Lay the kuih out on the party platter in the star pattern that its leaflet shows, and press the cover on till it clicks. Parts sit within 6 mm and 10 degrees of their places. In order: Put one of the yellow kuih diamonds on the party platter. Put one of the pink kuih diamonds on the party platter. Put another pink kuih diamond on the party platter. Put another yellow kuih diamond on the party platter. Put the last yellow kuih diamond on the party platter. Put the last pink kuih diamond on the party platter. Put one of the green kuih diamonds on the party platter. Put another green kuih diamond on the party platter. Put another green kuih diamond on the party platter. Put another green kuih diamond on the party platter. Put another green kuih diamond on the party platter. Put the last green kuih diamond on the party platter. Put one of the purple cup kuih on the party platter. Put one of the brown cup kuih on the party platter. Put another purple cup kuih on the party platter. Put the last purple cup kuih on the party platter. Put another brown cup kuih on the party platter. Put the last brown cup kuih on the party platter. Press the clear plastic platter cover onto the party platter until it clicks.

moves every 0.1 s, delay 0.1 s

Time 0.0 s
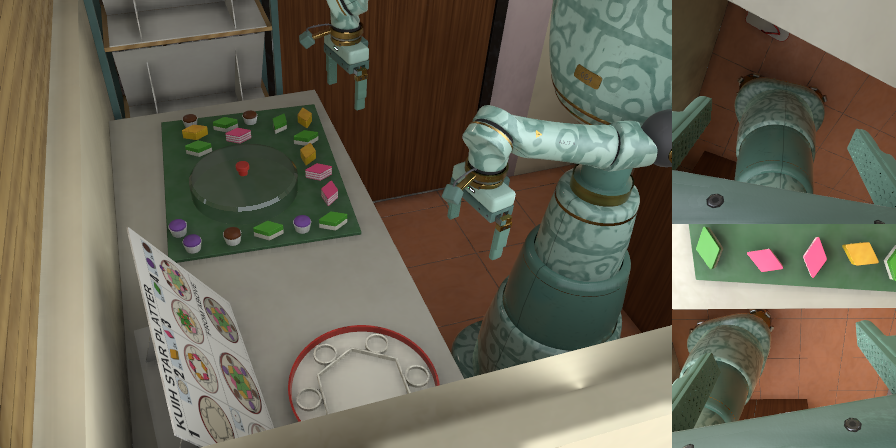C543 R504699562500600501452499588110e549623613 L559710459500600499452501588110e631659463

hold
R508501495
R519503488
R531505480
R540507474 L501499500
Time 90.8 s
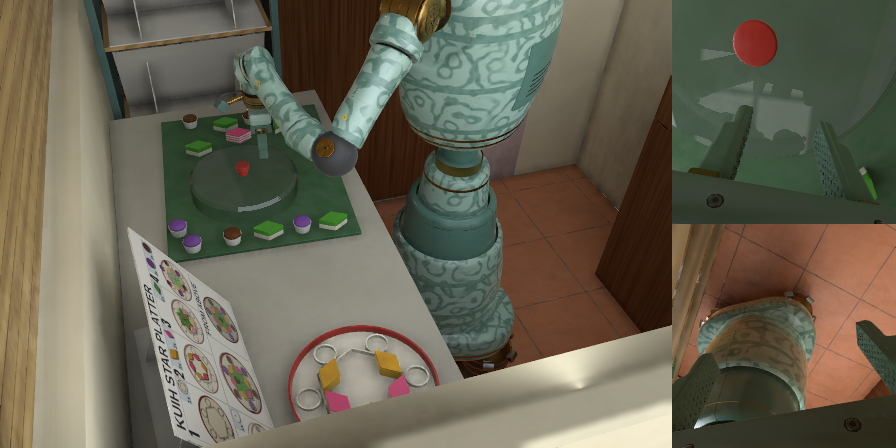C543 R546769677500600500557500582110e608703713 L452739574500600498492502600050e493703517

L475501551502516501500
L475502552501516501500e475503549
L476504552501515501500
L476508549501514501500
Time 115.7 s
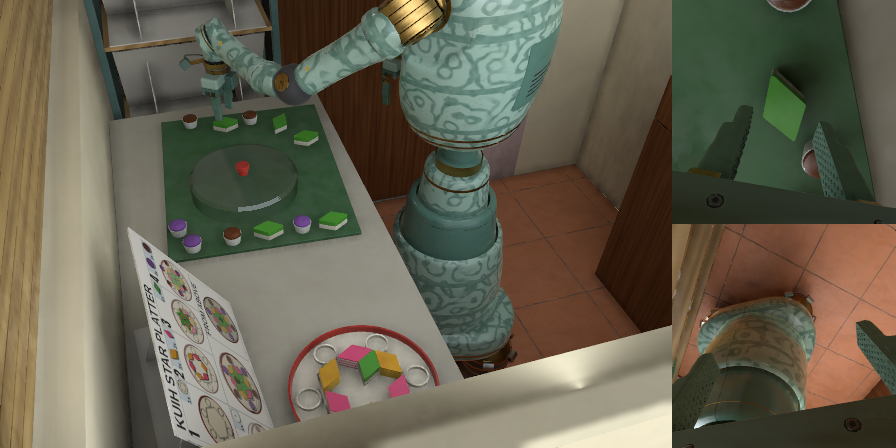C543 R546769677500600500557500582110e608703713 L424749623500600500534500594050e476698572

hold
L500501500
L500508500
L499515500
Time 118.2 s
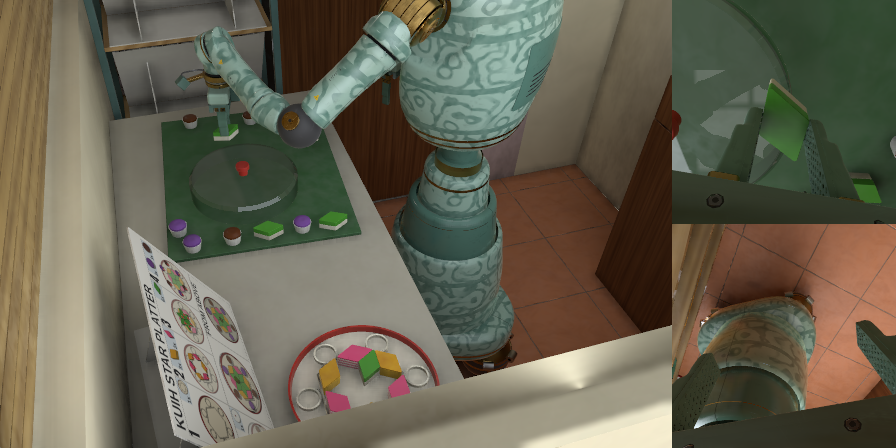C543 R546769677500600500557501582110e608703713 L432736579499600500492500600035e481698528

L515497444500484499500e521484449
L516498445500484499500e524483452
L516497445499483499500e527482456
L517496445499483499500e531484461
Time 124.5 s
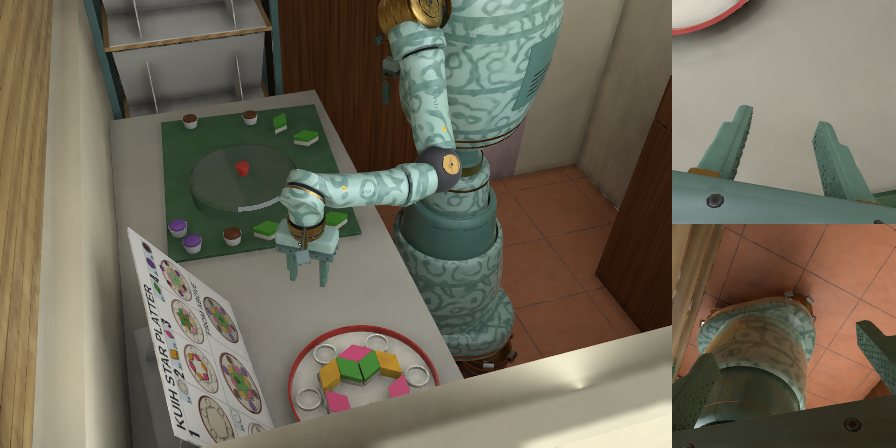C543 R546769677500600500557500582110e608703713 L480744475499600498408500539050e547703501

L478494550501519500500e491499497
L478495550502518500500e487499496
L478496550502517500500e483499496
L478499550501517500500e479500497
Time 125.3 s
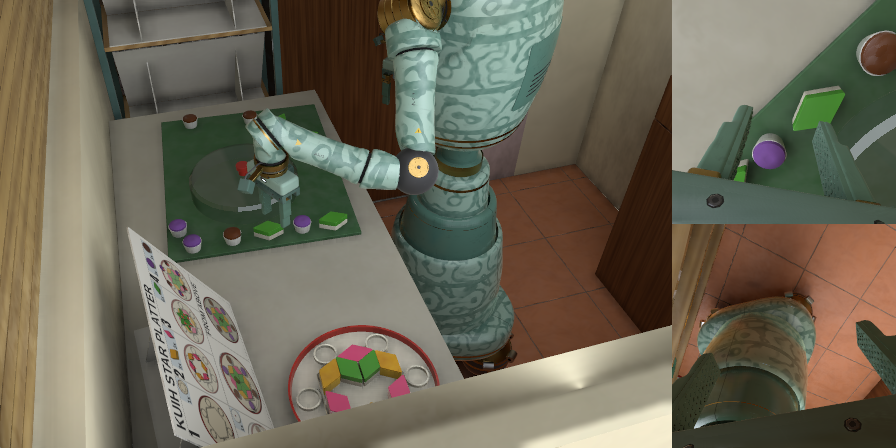C543 R546769677500600500557500582110e608703713 L463743514499600499434500575050e532704501

L495512511
L499508504501501500500
L500502501
hold
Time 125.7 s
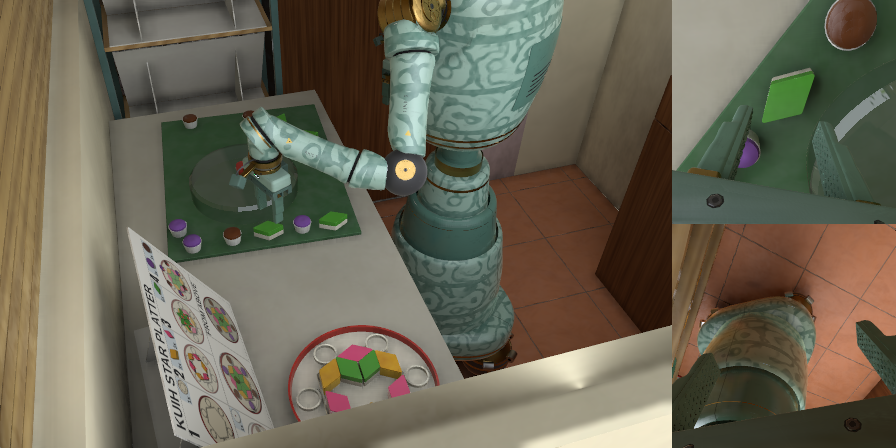C543 R546769677500600500557500582110e608703713 L461747519500600500438500578050e531707503

hold
L498506499500501500500
L497513497500502500500
L496517497500502500500
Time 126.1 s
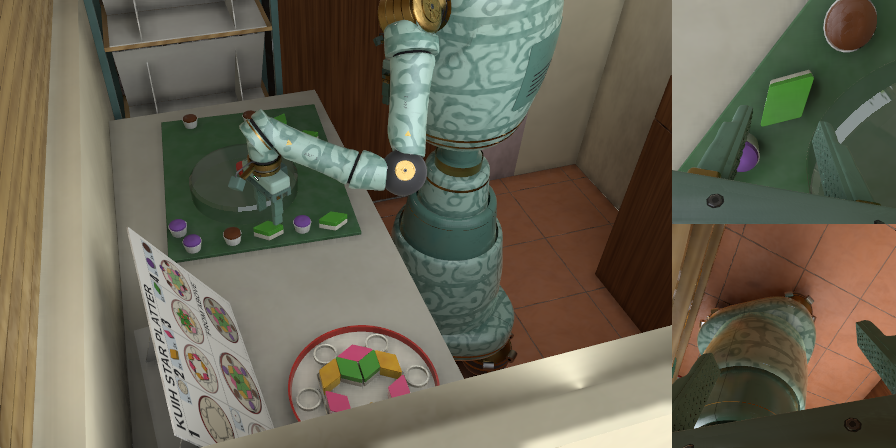C543 R546769677500600500557500582110e608703713 L461750518500600500439500579050e531708505

L497516498e501511514
L499513499500501501500
L499509500
L500504500
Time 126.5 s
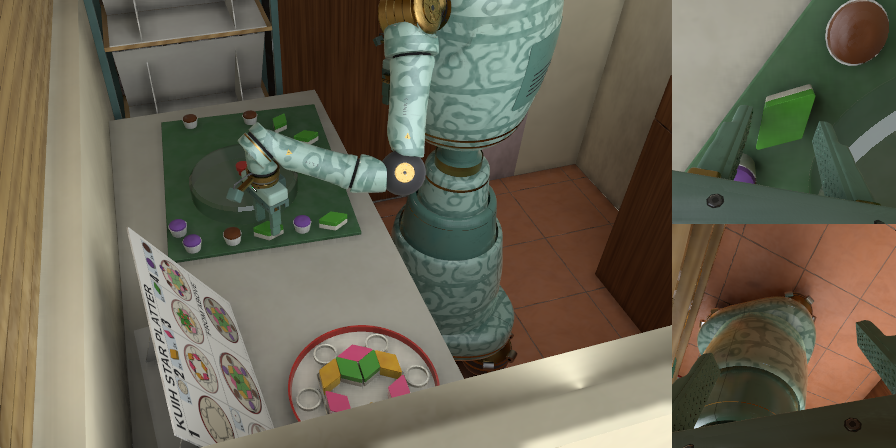C543 R546769677500600500557500582110e608703713 L460756518499600500440500580050e532712509

hold
hold
L500500500500500500482
hold
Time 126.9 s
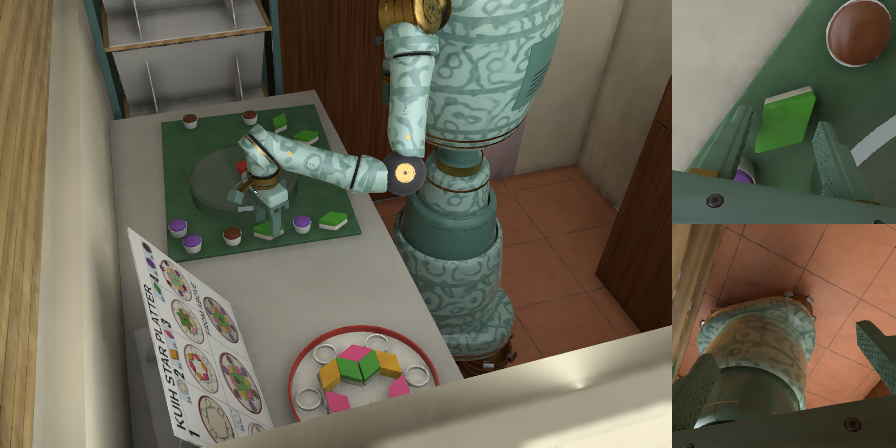C543 R546769677500600500557500582110e608703713 L460756518499600500440500580036e532712509

hold
hold
L500498500500500500496
L500487499
L500476499
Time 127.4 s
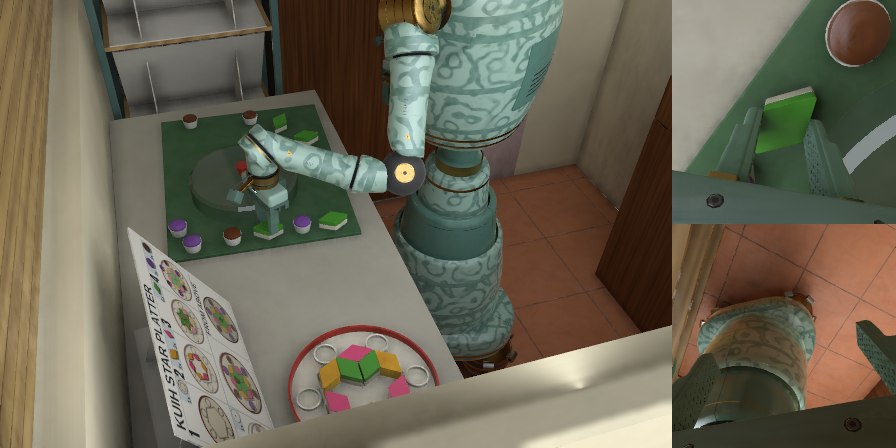C543 R546769677500600500557500582110e608703713 L460754518499600500440500580035e531711508

L501470500
L502470499e494483481
L506477491e501486485
L512485482500499499500e511490489
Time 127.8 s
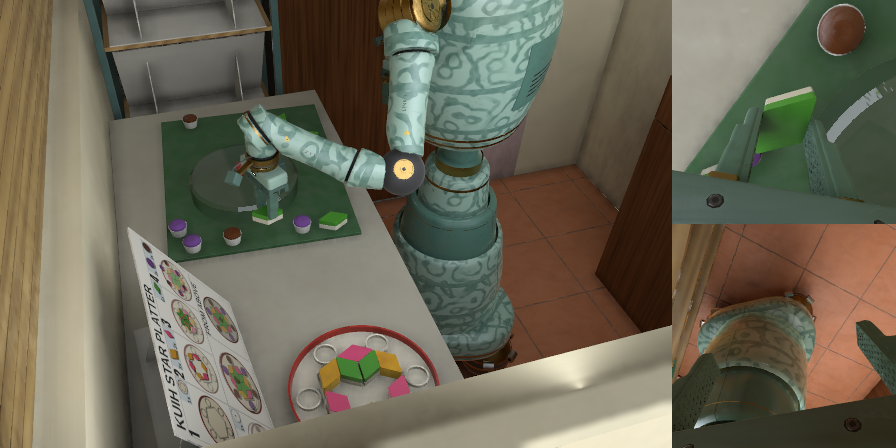C543 R546769677500600500557500582110e608703713 L461741515499600500440500580035e531704500

L521490471e522494494
L527494462500498500500e530497498
L529497458e531499502
L530499457499498500500e529501505
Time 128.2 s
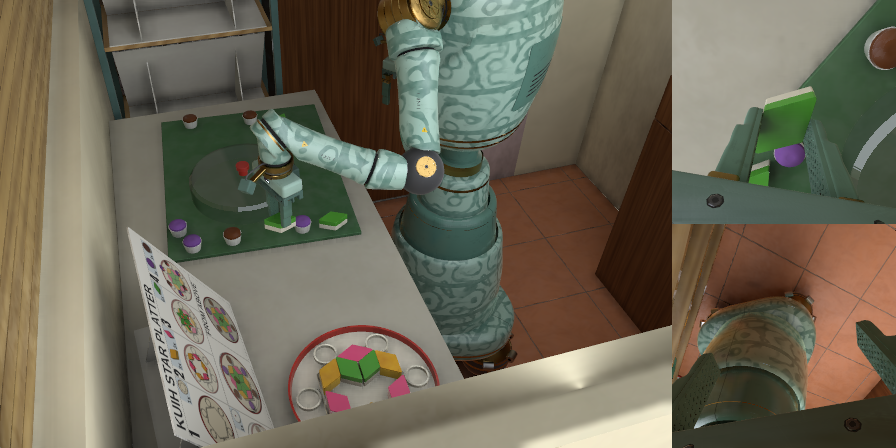C543 R546769677500600500557500582110e608703713 L471739501499600500439499579035e542703499

L531501457499498499500e525503507
L531503457499498499500e521504508
L530505457499498500500e517504509
L530506457500498500500e513504509
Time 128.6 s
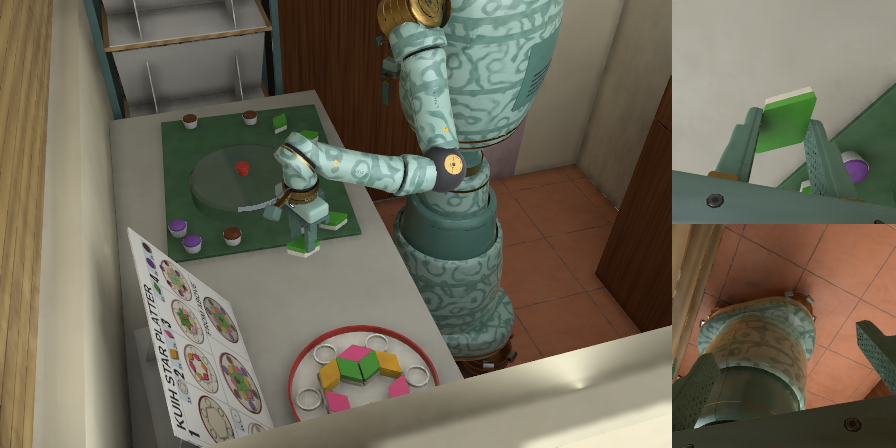C543 R546769677500600500557500582110e608703713 L484740483499600500436499577035e552704503

L531506458500498499500e509504508
L531507458499498499500e505504506
L530508457e502504504
L529508458499498500500e499502502
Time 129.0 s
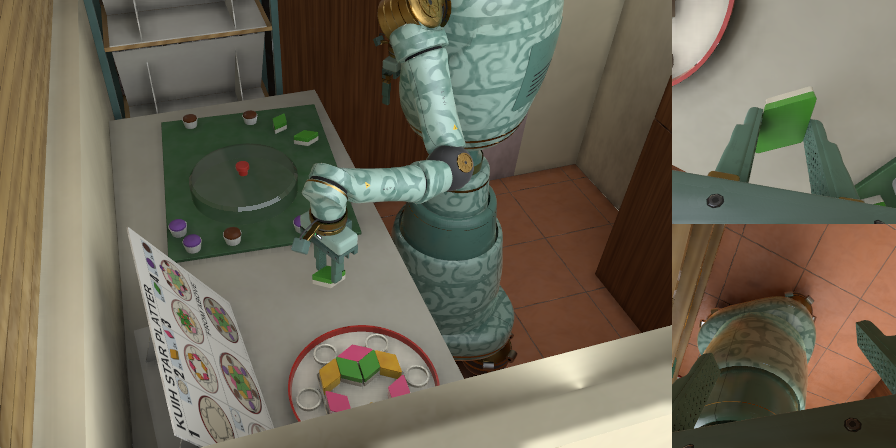C543 R546769677500600500557500582110e608703713 L496743464499600500435499576035e554706505

L528509460e497500500
L526510464499499499500e496499498
L519510474499499499500
L511509485
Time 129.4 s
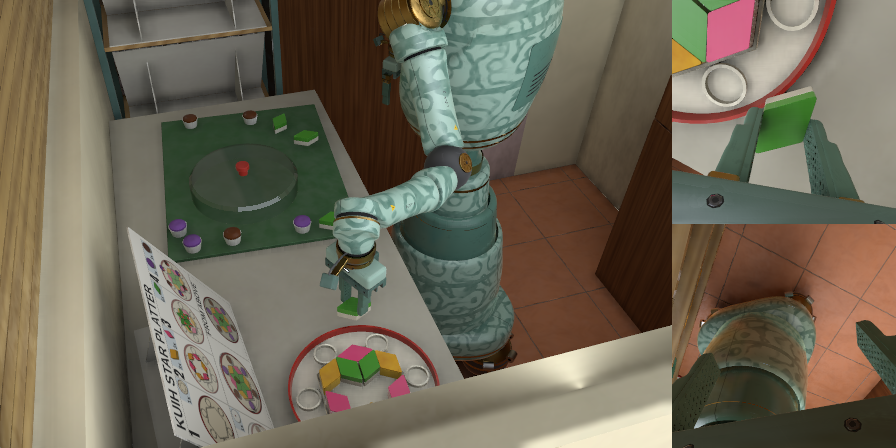C543 R546769677500600500557500582110e608703713 L507747449500600501433499574035e553705504

L505506493
hold
hold
hold
hold
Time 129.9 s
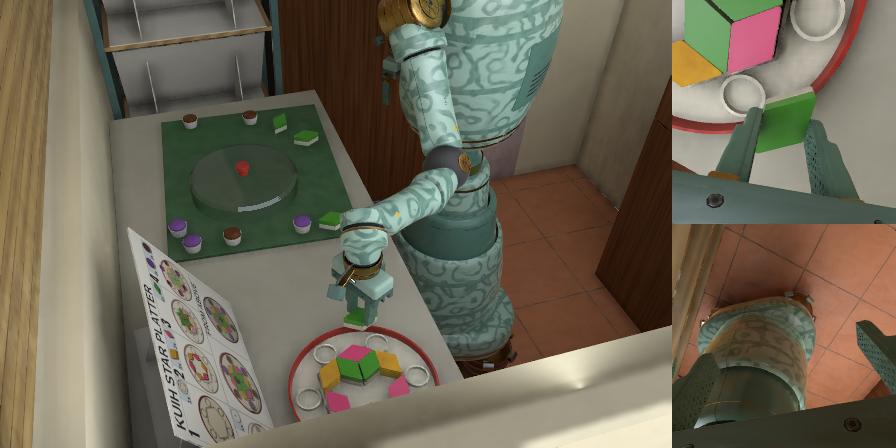C543 R546769677500600500557500582110e608703713 L508749447500600500433500574035e552705504

hold
B496503500
B488509500
B480515500
B474519500
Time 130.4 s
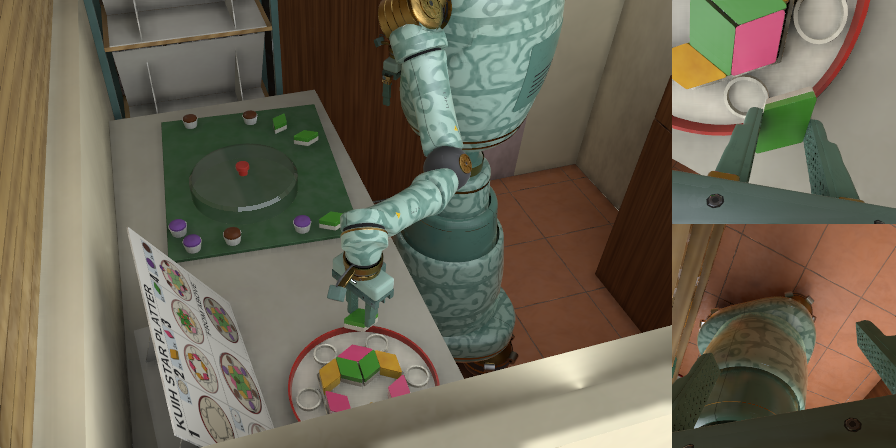C543 R548769671500600499557501582110e610703707 L510749442500600500433500574035e554705498

B470522500
B469523501
B470522501
B473520500
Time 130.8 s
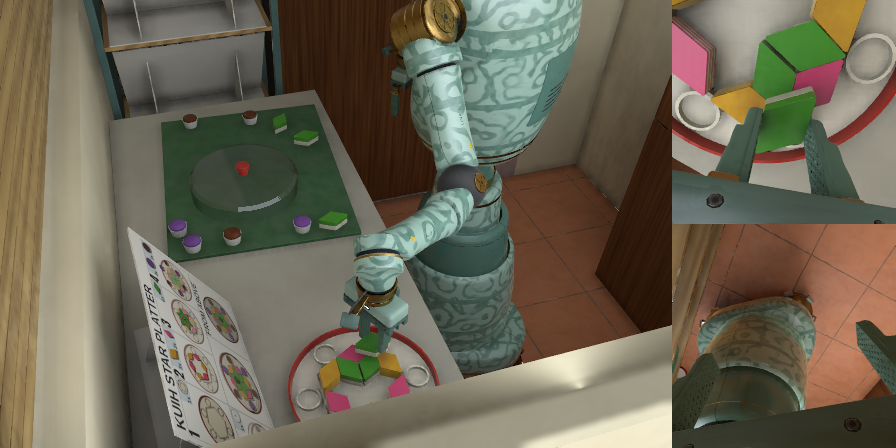C543 R553769656500600500557500582110e615703692 L515749426500600500433500574035e560705483

B478516500
B485511500
hold
hold
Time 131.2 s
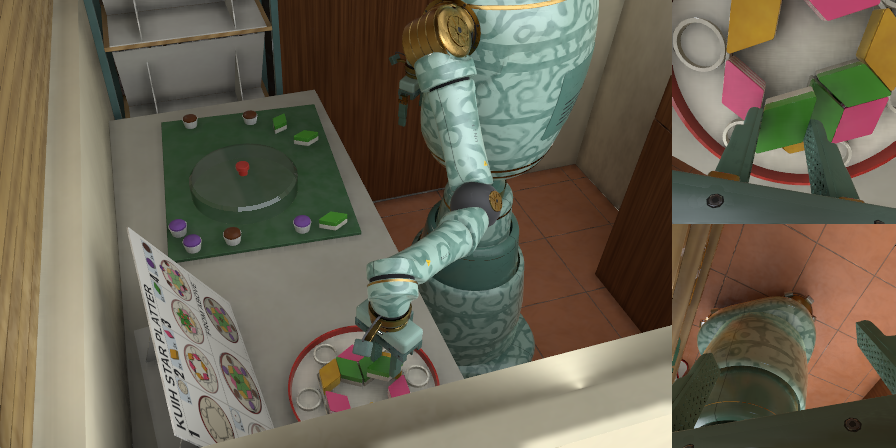C543 R556769648500600500557500582110e617703684 L518749418500600500433500574035e562705475

hold
hold
hold
hold
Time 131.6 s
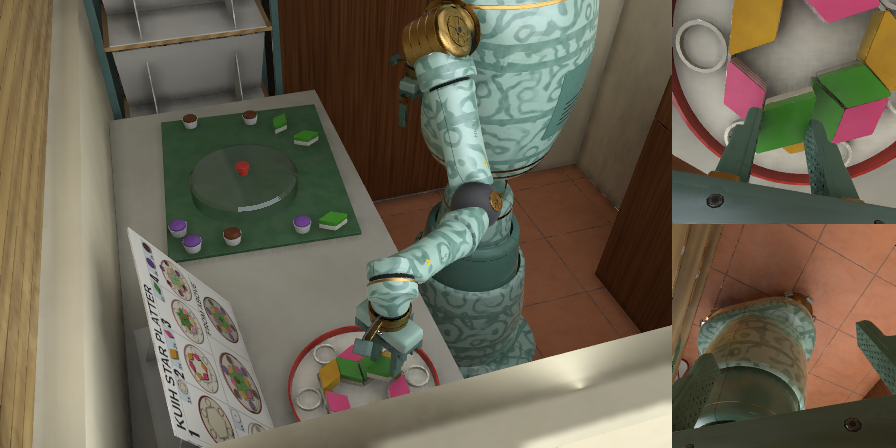C543 R555769648500600500557500582110e617703684 L518749418500600500433500574035e562705475

hold
L498501500
L497503499
L498504499
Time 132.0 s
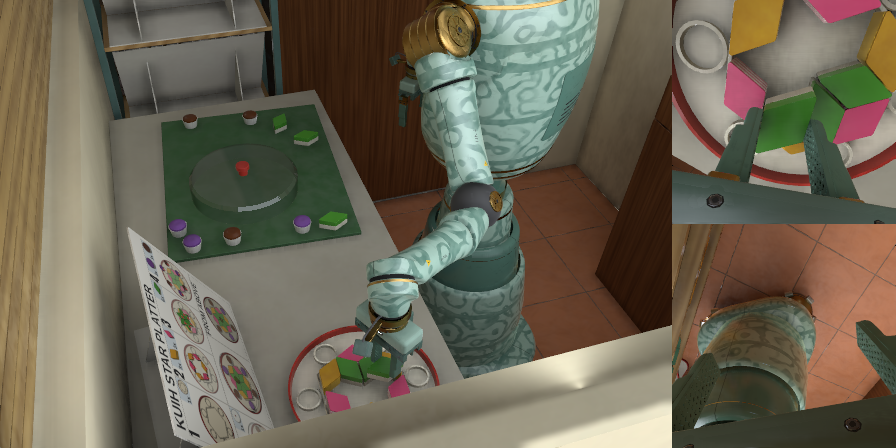C543 R555769648500600500557500582110e617703684 L517749419500600500433500574035e561705475

L499504500
L501506501
L502509501
L502510500
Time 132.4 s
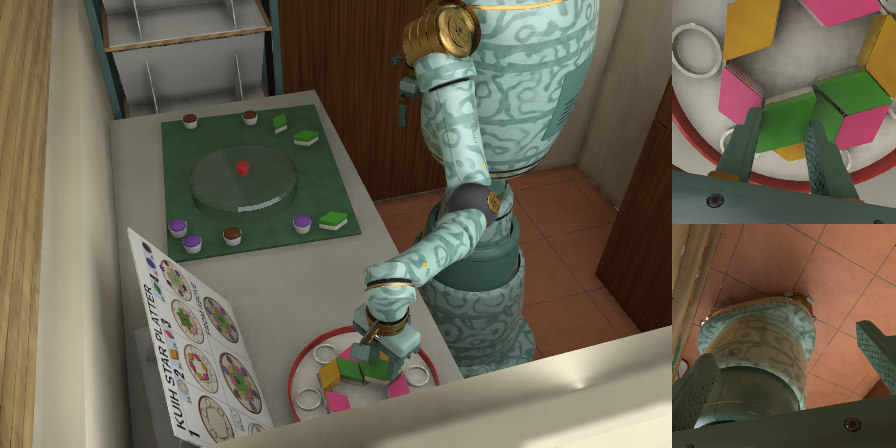C543 R555769648500600500557500582110e617703684 L517752419500600500433500574035e561706476

L503509500
L502507501
L501505501
hold
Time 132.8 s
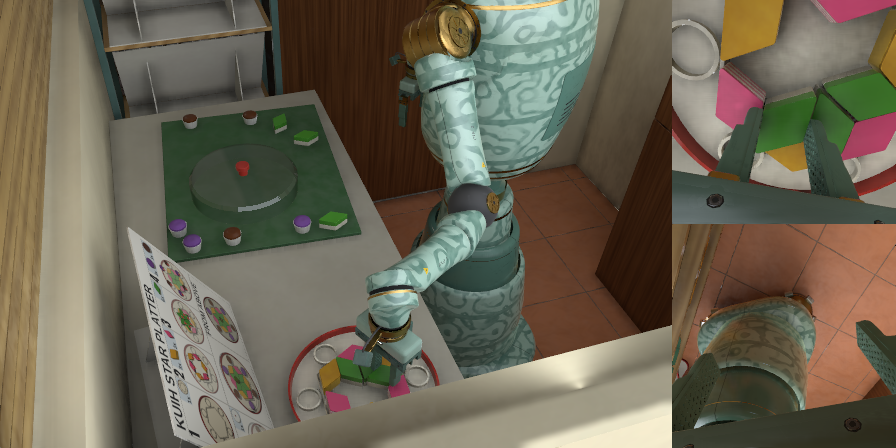C543 R555769648500600500557500582110e617703684 L518756419500600500433500574035e561707477

hold
hold
L500500500500500500514
L500500500500500500503
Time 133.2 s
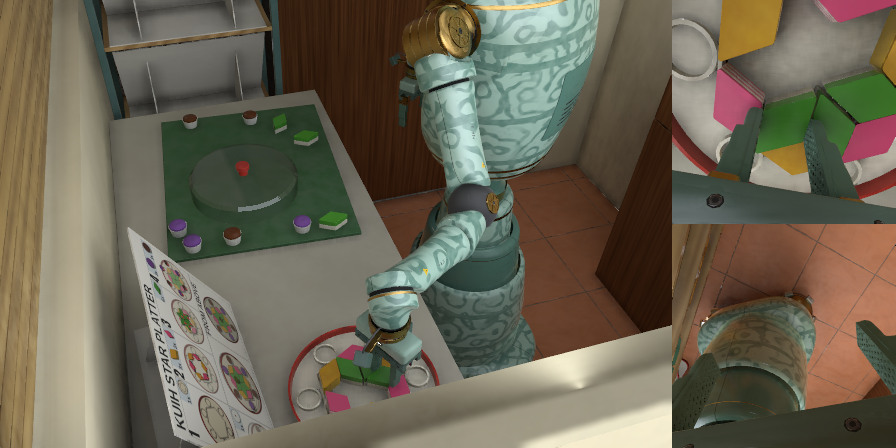C543 R555769648500600500557500582110e617703684 L518756419500600500433500574036e561707477

L499497502
L498492506500501500500
L494489515500504500500
L488490528500507500500
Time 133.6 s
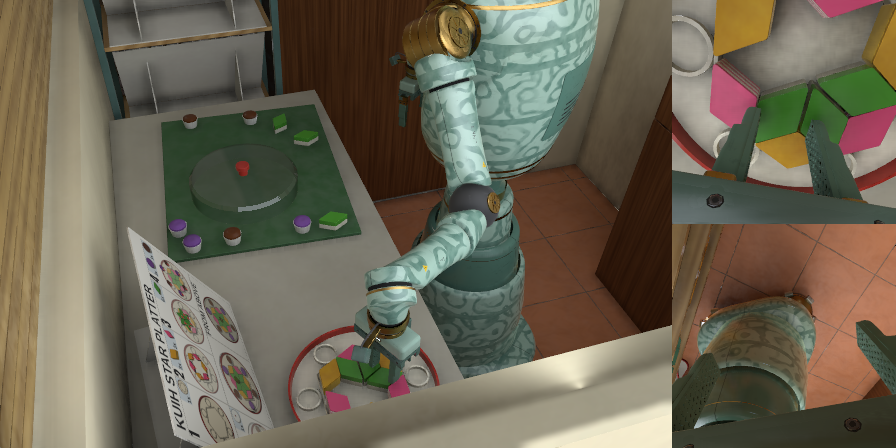C543 R555769648500600500557500582110e617703684 L517753422500600499435500576038e563707478

L484491539501509500513e507509514
L483492546501511500500e507509515
L482493548501513500500e509506513
L483493549501513500500e510503509
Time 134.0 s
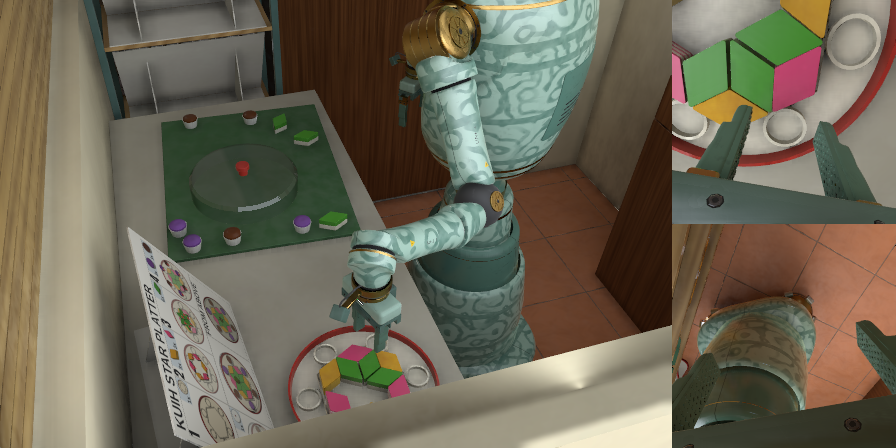C543 R555769648500600500557500582110e617703684 L510750440500600499447501585051e566711484

L484493550501514500500e513496501
L486493550501514500500e514491495
L488494551501514500500
L488495551501515500500
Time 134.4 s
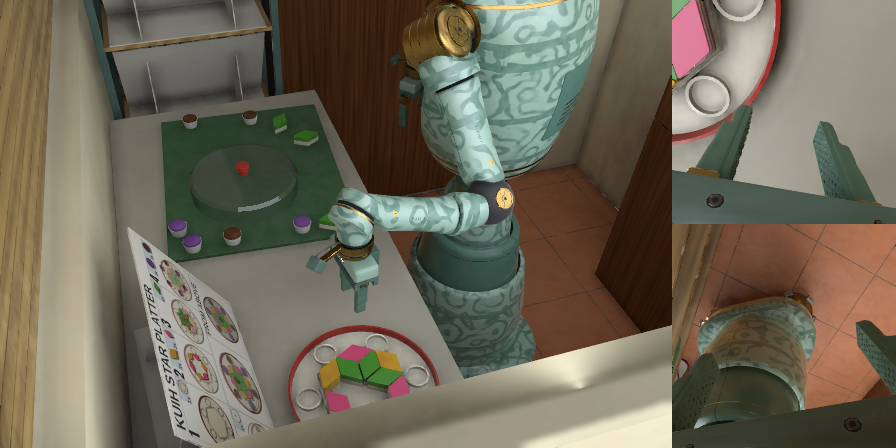C543 R555769648500600500557500582110e617703684 L504747462500600498466501594051e571709484

L489495551501515500500
L490495552501515500500e498491488
L491495552502515500500
L493496552502515500500
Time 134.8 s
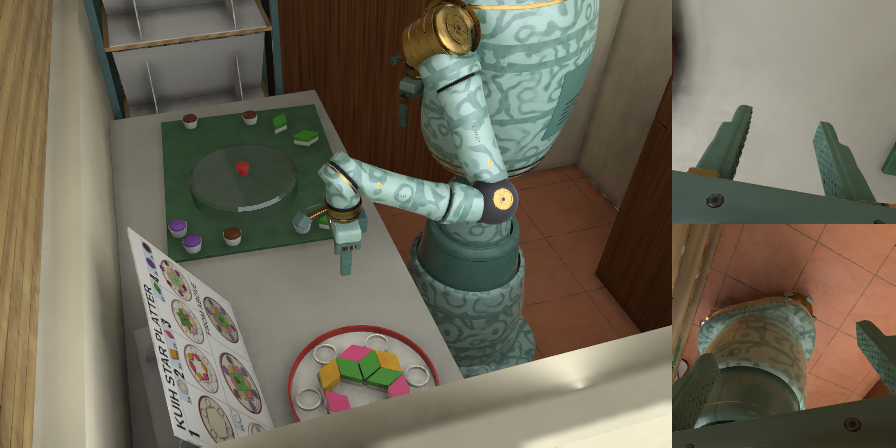C543 R555769648500600500557500582110e617703684 L499744487499600499491501600051e571706480

L494497553501514500500e483501493
L495498553501514500500
L495500552501513500500e471497486
L497502552501513500500
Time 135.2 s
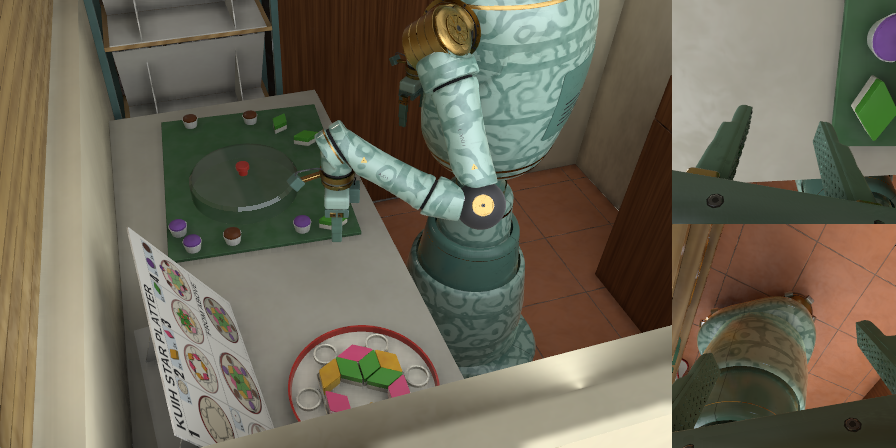C543 R555769648500600500557500582110e617703684 L497744507499600499508501600051e561706476

L499504550501512499500
L500506544501510499500e471510506
L500509532501507500500
L500511517
